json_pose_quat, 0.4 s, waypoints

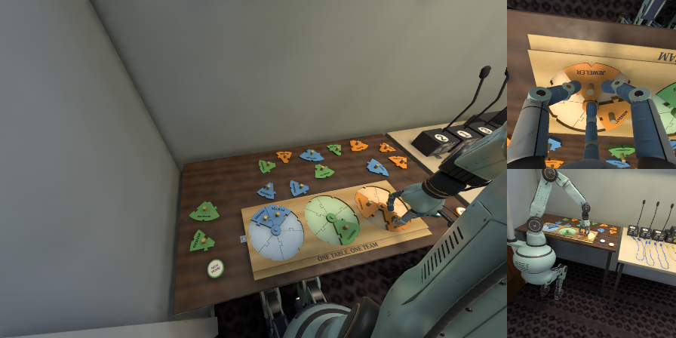R 204 -342 828, -1 0 -100, 42 91 0, 36, tips 0 -26 147, 22 13 146, -22 13 146. Base. Head -13 50. Camera 65 193 1367, 63 -14 -76, -22 -98 0
{"arm": {"position": [0.204, -0.342, 0.828], "rotation": [0.004, -0.215, -0.977, 0.000], "gripper": 0.036, "thumb": [0.000, -0.026, 0.147], "index": [0.022, 0.013, 0.146], "middle": [-0.022, 0.013, 0.146]}, "base": [0.000, 0.000, 0.000], "head": [-0.222, 0.865]}

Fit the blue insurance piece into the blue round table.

{"arm": {"position": [0.228, -0.353, 0.849], "rotation": [0.003, -0.224, -0.975, 0.001], "gripper": 0.038, "thumb": [0.000, -0.027, 0.146], "index": [0.023, 0.013, 0.147], "middle": [-0.023, 0.014, 0.146]}}
